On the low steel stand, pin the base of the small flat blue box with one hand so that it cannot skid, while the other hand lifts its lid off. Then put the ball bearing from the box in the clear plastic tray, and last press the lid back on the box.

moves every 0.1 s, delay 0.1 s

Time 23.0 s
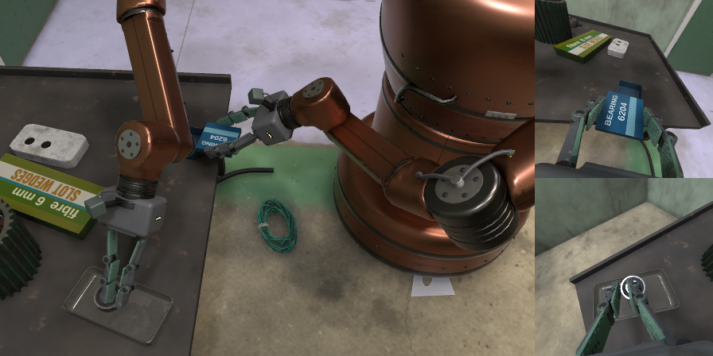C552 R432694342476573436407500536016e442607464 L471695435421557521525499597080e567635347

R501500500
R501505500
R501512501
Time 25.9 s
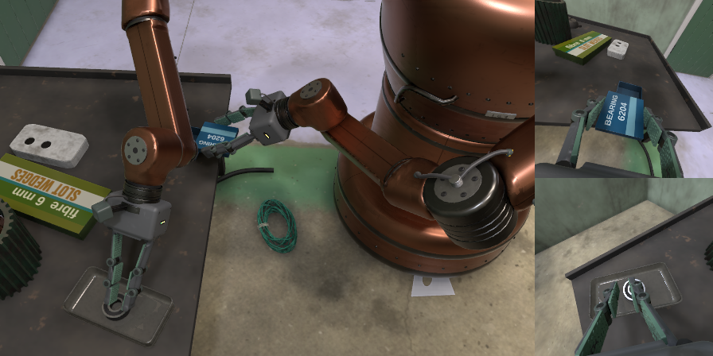C552 R433695344476573436407500536023e443607465 L468695436420556522525498597080e567636349

R513462535 L462497514507500504500
R515464537 L460498515508500505500
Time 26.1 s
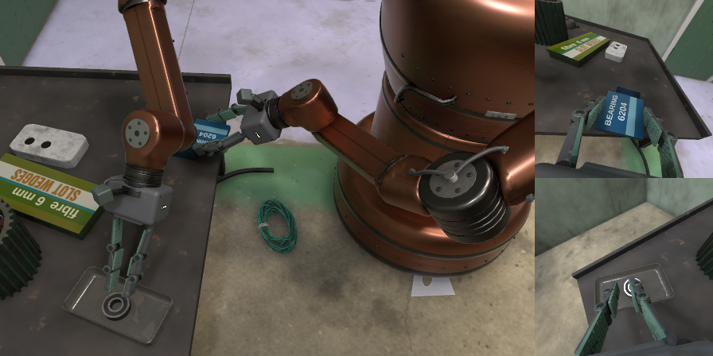C552 R434690348475573436407500536023e443603467 L463695437419554523525495597080e567637351

R514472532 L465500512507500504500
R511480523 L473503510505500503500
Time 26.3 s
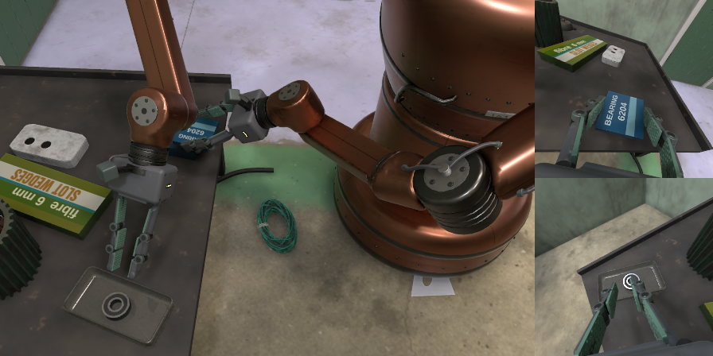C552 R437684355475573436407500536037e444590473 L455695440418550526525491596080e566640358

R506489513 L483506506503500502500
R503495506 L491510503
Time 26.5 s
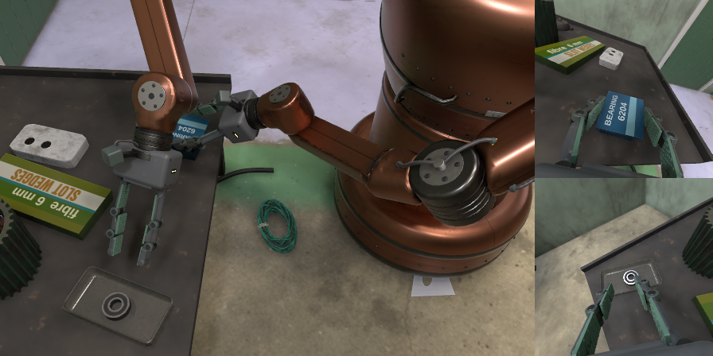C552 R439681358475573436407500536050e444585474 L452696442417549527525489596080e566642362

L497512502501500501500
L499512501
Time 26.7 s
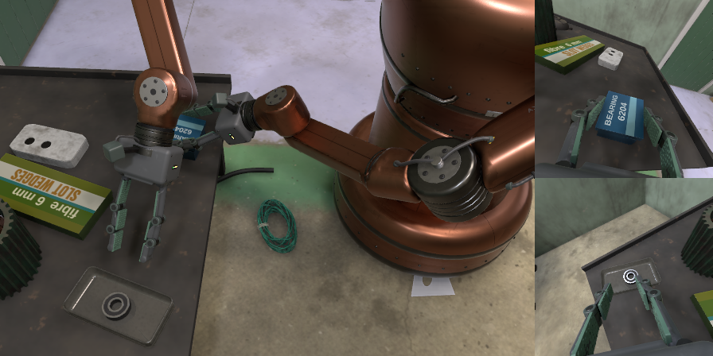C552 R439681359476573436407500536050e444584474 L451698442417548528525489596080e566643364

L500510501
L500507501
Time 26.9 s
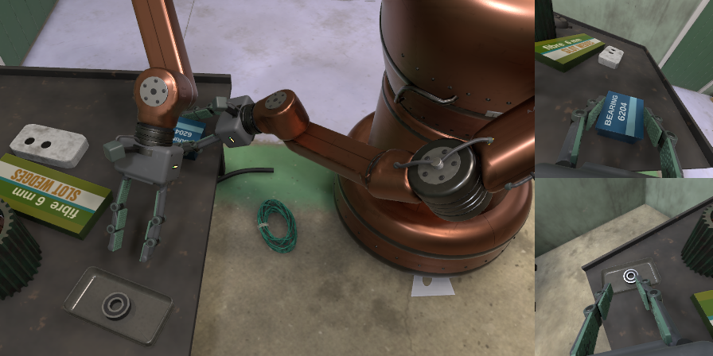C552 R439681359476573436407500536050e444584474 L451700442417548528525489596080e567645365

L501504503
L501502504499500500500
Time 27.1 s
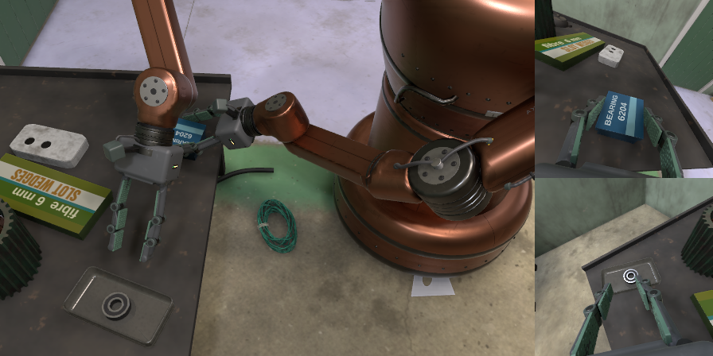C552 R439681359476573436407500536050e444584474 L451701442417548528526489596080e567645365

L499501505
L496500504498500499500
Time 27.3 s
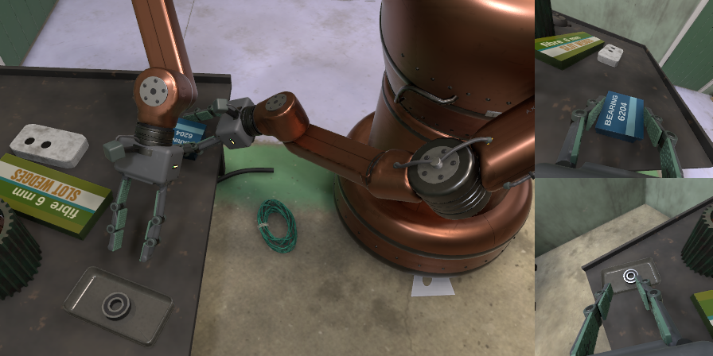C552 R439681359476573436407500536050e444584474 L451701443417548528526489596080e567646366

L496501503497500498500
L497502503495500496500
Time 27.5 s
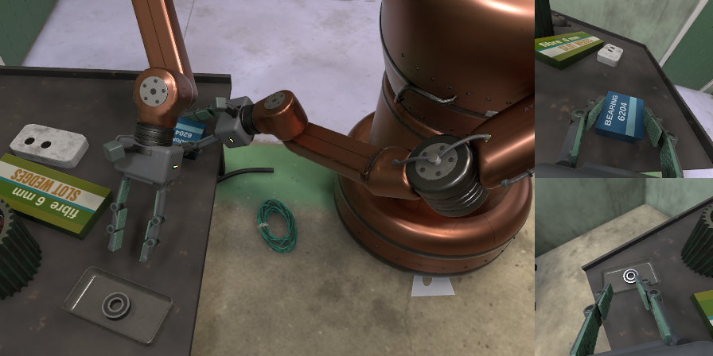C552 R439681359476573436407500536050e444584474 L450701444417549527525490596080e566644368

L498503503493500496500
L498503503492500495500
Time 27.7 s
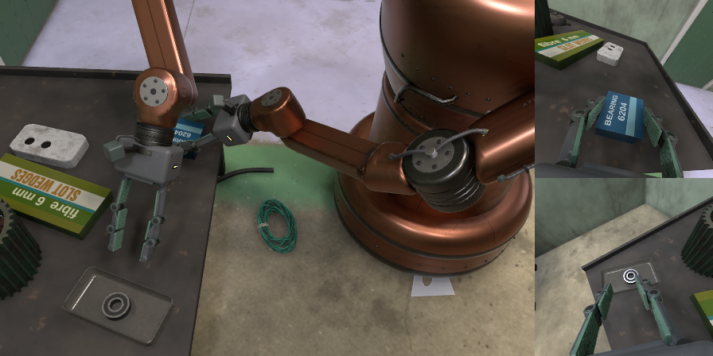C552 R439681359476573436407500536050e444584474 L449702444418551526525492596080e565643368

L499503502493500496500
L500503502495500497500e494493507
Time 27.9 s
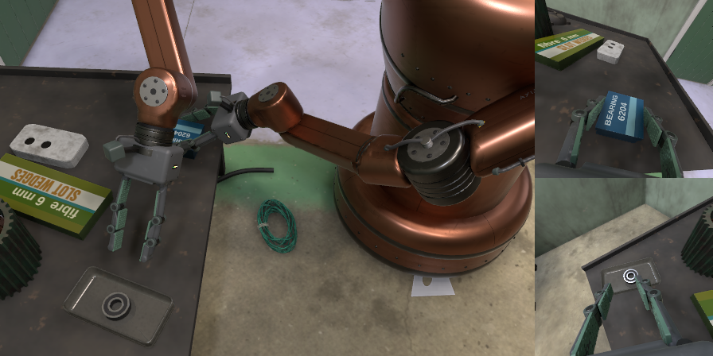C552 R439681359476573436407500536050e444584474 L449702445420555523525497597080e562639370

L500503501497500498500
L500501501
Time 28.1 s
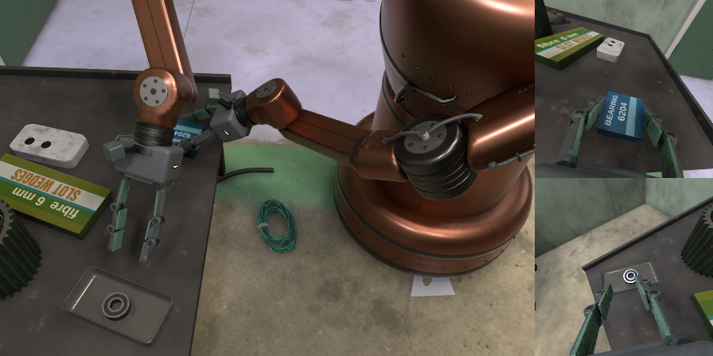C552 R439681359476573436407500536050e444584474 L449703445421557522525498597080e561638371

hold
hold
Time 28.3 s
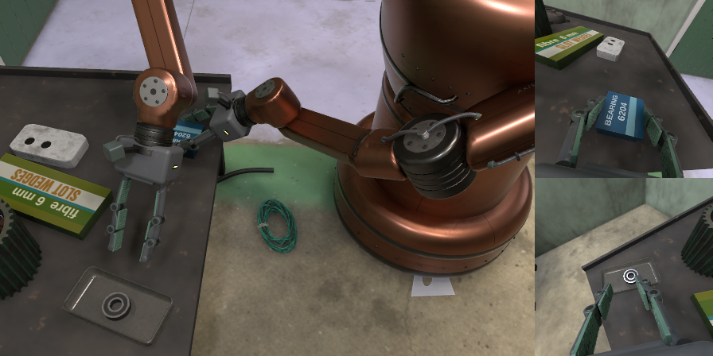C552 R439681359476573436407500536050e444584474 L449703445421557521525499597080e561638372

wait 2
R500498500
R500498501 L500498500
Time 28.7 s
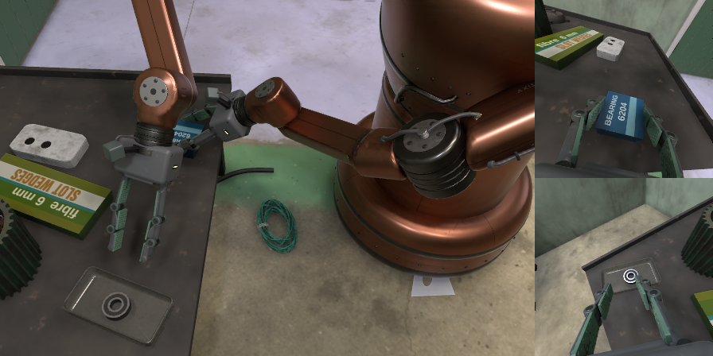C552 R439681359476573436407500536050e444584474 L449703445421557521525499597080e561638372

hold
hold
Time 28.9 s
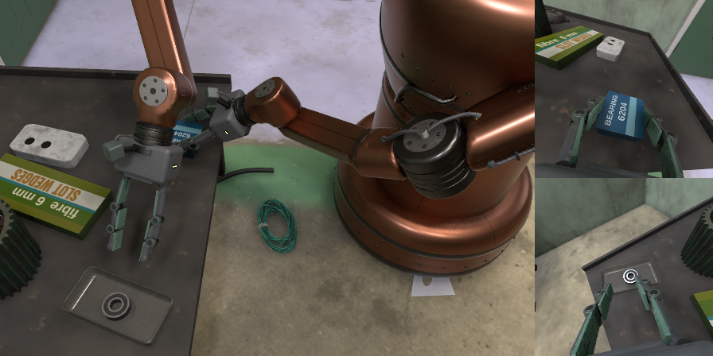C552 R439681359476573436407500535050e444583474 L449703445421557522525499597080e561638372

hold
L501501500
L501503500e504507503
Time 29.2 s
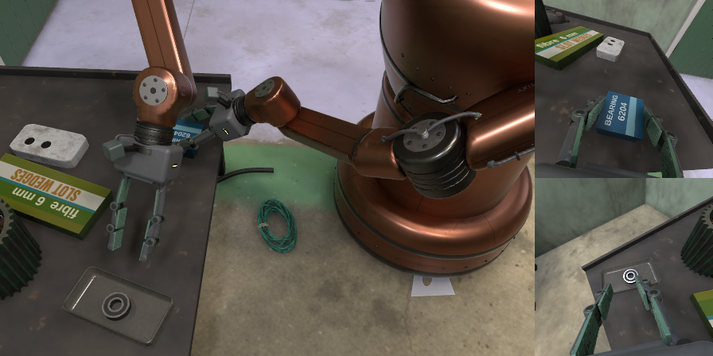C552 R439681359476573436407500535050e444583474 L449703445421557521525499597080e561638371

L501505500e507511504
L500504500e507513505
